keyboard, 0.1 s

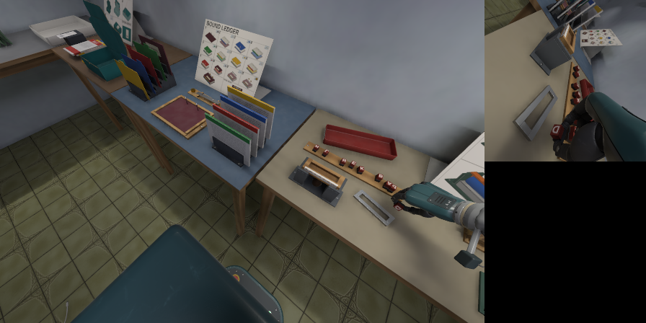R 487 522 219, 19 93 32, -66 -12 74, 9, tips 15 29 124, 15 62 125, 7 44 66, -10 41 58, -22 41 53. Base. Camera 572, 0 81 59, 100 0 0

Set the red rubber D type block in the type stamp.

> d1 r1 s2 k1 e5 j3 x9
